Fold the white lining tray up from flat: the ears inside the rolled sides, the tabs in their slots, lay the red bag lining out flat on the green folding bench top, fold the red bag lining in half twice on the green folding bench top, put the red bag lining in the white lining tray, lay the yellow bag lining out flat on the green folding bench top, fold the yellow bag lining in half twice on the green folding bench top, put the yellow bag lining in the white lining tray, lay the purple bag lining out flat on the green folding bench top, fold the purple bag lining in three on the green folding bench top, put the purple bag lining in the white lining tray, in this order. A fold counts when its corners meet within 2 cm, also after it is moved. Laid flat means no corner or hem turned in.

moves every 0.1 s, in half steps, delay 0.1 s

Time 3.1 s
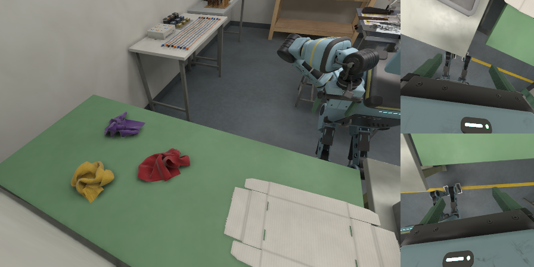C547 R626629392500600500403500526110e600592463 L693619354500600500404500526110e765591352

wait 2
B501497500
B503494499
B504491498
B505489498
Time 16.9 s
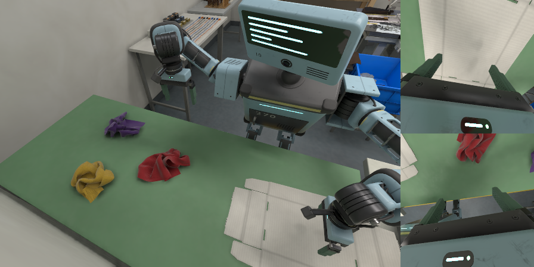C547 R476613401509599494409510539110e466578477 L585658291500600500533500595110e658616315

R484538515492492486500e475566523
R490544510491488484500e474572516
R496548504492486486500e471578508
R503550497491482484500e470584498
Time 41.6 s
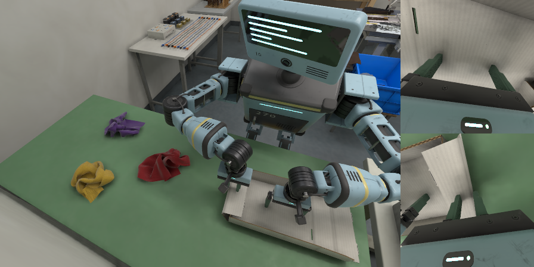C547 R525667333503600503406502534027e473615387 L570681317499600499406499533109e648628314

R525558509539498488500
R525568512543496487493
R499504496500500500500 L499504496500500500500
hold
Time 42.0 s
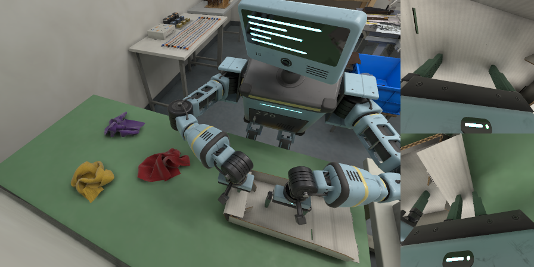C547 R527667332508597521406501535024e478617383 L570681317499600499406499533109e648628314

R499508499491500503507
hold
R501510501 L501504499
L501502499500500500475
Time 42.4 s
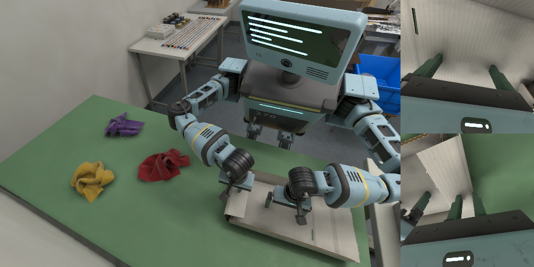C547 R526666331506599513406501535024e476616384 L570681317499600499405499533109e648627314

L501492501500502500500
L500482503501508501500
R499510501503500500500 L496470504501526507500
L491468505500544511500
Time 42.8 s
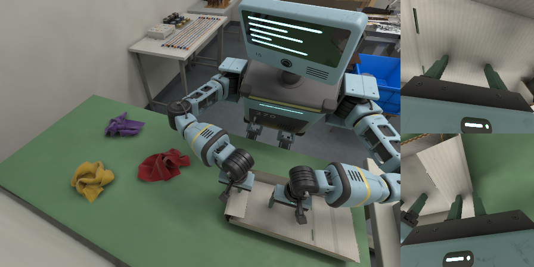C547 R527666331506599514406501535024e476616384 L570679317498600500406499535084e649627314

L486472505498564518500
L482476504499576523500e521500502
L480480505498582524500e521502502
L477482505495582527500e521508502
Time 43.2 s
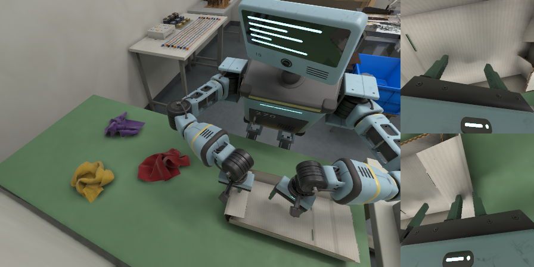C547 R526666331507599514406502535024e476616385 L567672318484599503437488576084e653626314

L474490508492578532500e525518504
L469492508489574541500
L466496510486570546500
L463500513484566548500
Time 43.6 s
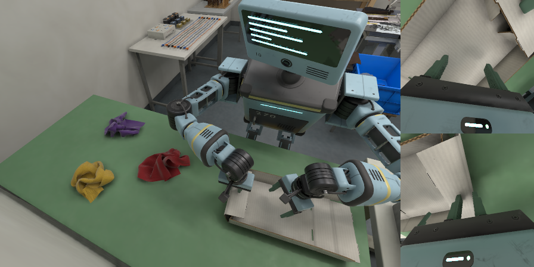C547 R527666331507599514406502535024e476616385 L561670320462592511492485599084e659631315

L459504514487554548500
L454508516494540547500
L450514517500522544500
L449518516506510538500
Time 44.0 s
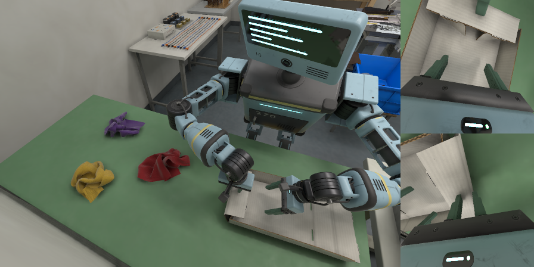C547 R526666331507599514406502535024e476616385 L552670324438576522530497595084e662642318

L460514513508504529500e497540511
L474510508505502520500e498522507
L489506503e501510504
hold
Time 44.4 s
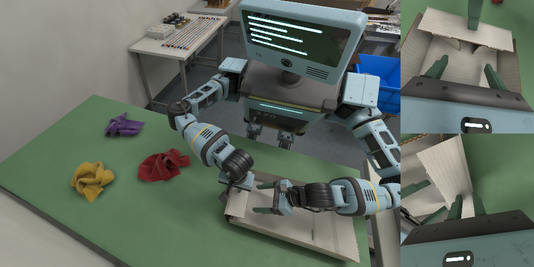C547 R526666331507599514406502535024e476616385 L545673326426562526533500594084e662648320

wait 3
L499500499
L497500500
L497502500
hold
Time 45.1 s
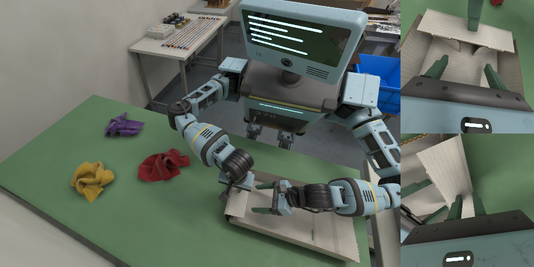C547 R526666331507599514406502535024e476616385 L544673326426562526533500594084e662648320

hold
hold
L490504501
L479506504
L466510508
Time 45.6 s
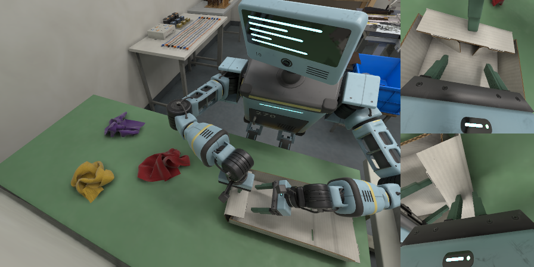C547 R527666331507599514406502535024e476616385 L543673326426562527533500594084e660649319

L460514510
L459514512
L463512510
R500508503 L467510509
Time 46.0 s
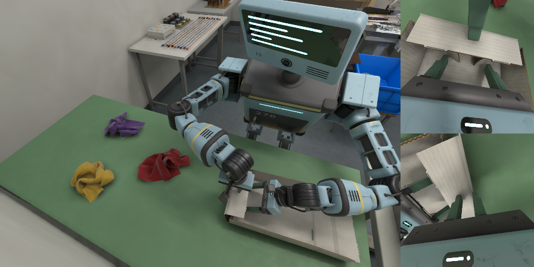C547 R526666331507599514406502535024e476616385 L536676328426562527534500594084e653651319

R501508501503500500503 L470508509
R505508506503498500503 L474506508
R508504509 L481504507
R510500510501498501500
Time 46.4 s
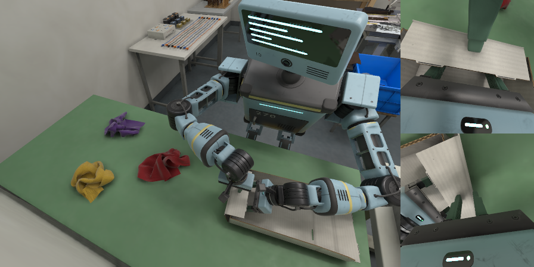C547 R527666332507599514406501534027e476616384 L529678330426562527534499594084e647652319

R510498507501498501504 L497500500
R510498505
R508498500
R504498499
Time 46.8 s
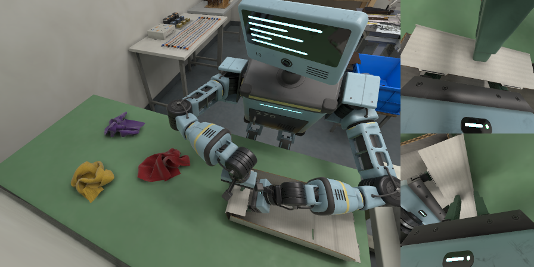C547 R529666333506599515406500533030e477615384 L529678330426562526533500594084e646652319

hold
hold
hold
L517496498
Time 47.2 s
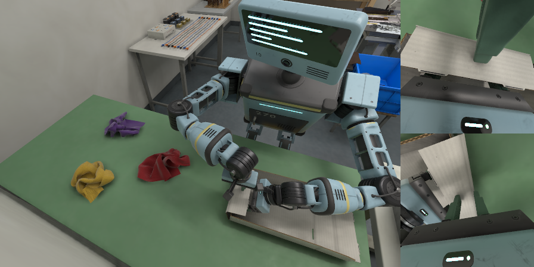C547 R529665333506599515406500533030e477615384 L529677330426562526533500594084e646652319

L537490493e537488495
L561482483
L577474480500498494500
L590470476495496477500
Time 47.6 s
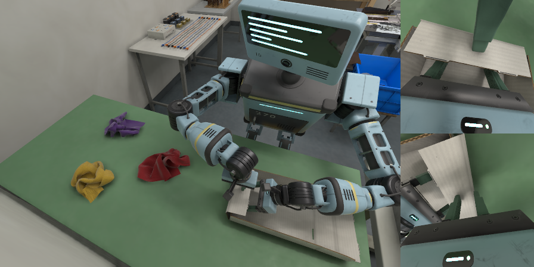C547 R529665333506599515406501533031e477615384 L538675328426562526533500594084e658649319

L591470471493492457500
L582478470499472443500
R500502503501500501504 L570488472509450437500e489422483
R500504506 L561498478515432437500
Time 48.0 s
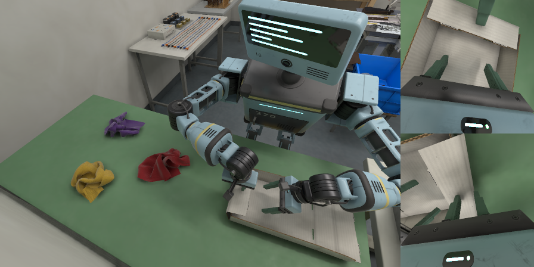C547 R529665333506599515406501533031e477615384 L556669323446583516518492598084e662634316

R500506508499500501500 L551502482517422440526
R497512508 L541508486516422450500
R497516506 L530510488510424461500
R496520504 L523514489505426470500
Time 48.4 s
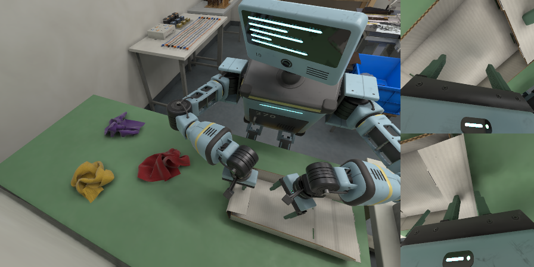C547 R529666334506599514406501533035e476616385 L567671319477597507459484590108e655627314

R497524503501500501497 L520516492502428476500e482486498
R496526504 L519516493501430480500e487488498
R496532504506500503496 L516516493501432480500e484492498
R496538504510500502500 L514524495500444483500
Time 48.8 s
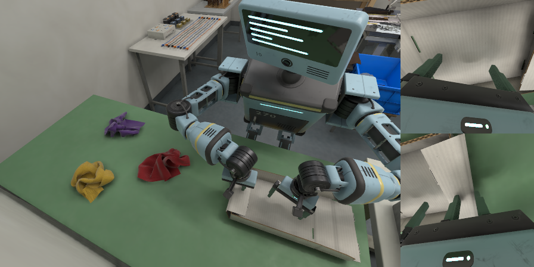C547 R530667334506599513406502533033e476617385 L571674318492600500417493556110e652624314

R496546507513500499491 L509530495502460487500
R498556510520500495500 L504538496502478493500
R501564510529500492488 L500540497
R505572514536500491500 L497532497
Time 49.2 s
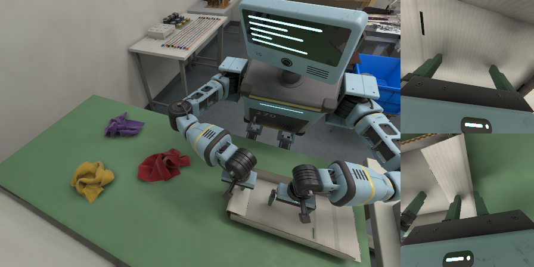C547 R529667334508598520406501533028e478618383 L573680317500600500406500533110e650627314

R499504496496500501503 L499492496
hold
hold
hold
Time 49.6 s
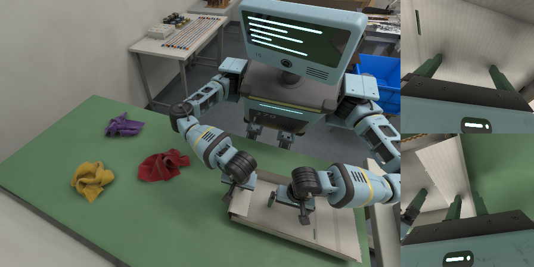C547 R529667333508598520406501533030e477618383 L573680317500600500406500533110e650627314

hold
R499504501
R499502501
hold
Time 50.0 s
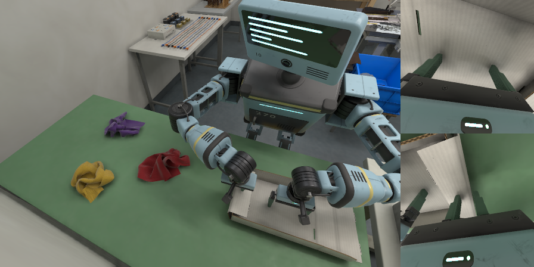C547 R529667334509598520406502533030e477618383 L573680317500600500406500533110e650627314

R500504503 L500504500
R501506507499502501500 L500512500
R503508511497504503500 L500518500
R504510513497502506503 L500518500
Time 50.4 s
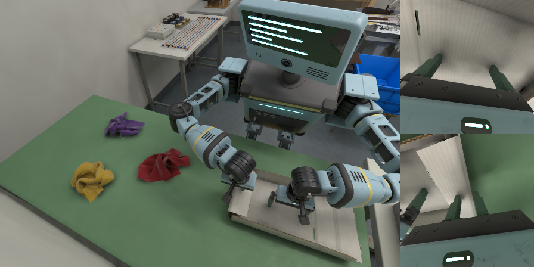C547 R529667334508598518406502534030e476618384 L573681317500600500406500533110e650628314

R507512510 L501520499
R510510505501500501500 L501520499
R511510500
R514508498501500501500
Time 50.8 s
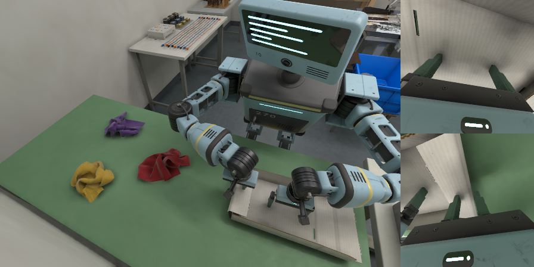C547 R531667336507598517406500535033e477618384 L573681317499600500406499534110e651628314

R514508495
R511506495
R507504496
R504506496
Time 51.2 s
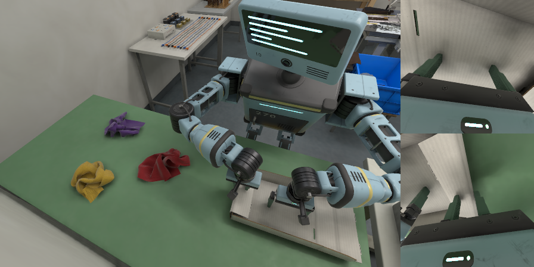C547 R533668335506598517406500535033e479618382 L573681317499600500406499534110e651628314

R503510497
R501514499
R499518499
R497516500
